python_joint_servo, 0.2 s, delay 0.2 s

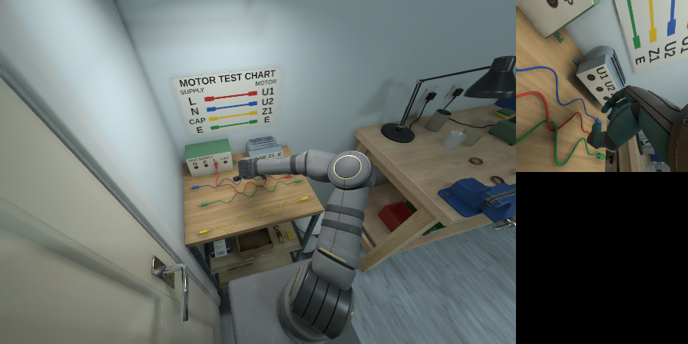R joints 45 60 68 108 63 -75 -95, 554 -35 73, 1 -39 -92, 93 -32 15, 12, tips 15 22 91, 14 57 92, 5 36 62. Torso joints 573. Base. Head -14 48. Camera 16 139 694, 65 -17 -74, -25 -97 0
arm.servo_j([0.779, 1.043, 1.192, 1.887, 1.099, -1.303, -1.655])
arm.gripper.move(0.012)
arm.move_thumb(0.015, 0.022, 0.091)
arm.move_index(0.014, 0.057, 0.092)
arm.move_middle(0.005, 0.036, 0.062)
torso.move(0.573)
base.move(0.000, 0.000, 0.000)
head.move(-0.252, 0.831)

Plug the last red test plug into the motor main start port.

arm.servo_j([0.855, 1.024, 1.053, 1.906, 0.946, -1.095, -2.048])
arm.gripper.move(0.013)
arm.move_thumb(0.015, 0.021, 0.091)
